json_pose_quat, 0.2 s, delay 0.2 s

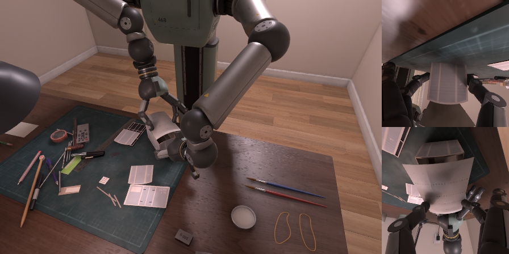R 491 91 115, 33 37 -87, -75 66 -1, 63, tips 0 -41 145, 23 94 137, 0 40 147, -23 87 141. L 517 128 36, -50 -61 -61, 77 -64 0, 69, tips 0 50 145, 23 -96 134, 0 -36 147, -23 -96 134. Camera 984 374 575, -71 -27 -65, -34 94 -2
{"right": {"position": [0.491, 0.091, 0.115], "rotation": [0.236, -0.397, 0.881, 0.103], "gripper": 0.063, "thumb": [0.000, -0.041, 0.145], "index": [0.023, 0.094, 0.137], "middle": [0.000, 0.040, 0.147], "ring": [-0.023, 0.087, 0.141]}, "left": {"position": [0.517, 0.128, 0.036], "rotation": [0.189, 0.813, 0.381, -0.397], "gripper": 0.069, "thumb": [0.000, 0.050, 0.145], "index": [0.023, -0.096, 0.134], "middle": [0.000, -0.036, 0.147], "ring": [-0.023, -0.096, 0.134]}}

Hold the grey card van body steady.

{"right": {"position": [0.484, 0.097, 0.111], "rotation": [0.235, -0.411, 0.874, 0.111], "gripper": 0.048, "thumb": [0.000, -0.036, 0.145], "middle": [0.000, 0.033, 0.146]}, "left": {"rotation": [0.188, 0.813, 0.381, -0.397], "gripper": 0.054, "thumb": [0.000, 0.044, 0.145], "index": [0.023, -0.092, 0.137], "middle": [0.000, -0.029, 0.146], "ring": [-0.023, -0.092, 0.137]}}
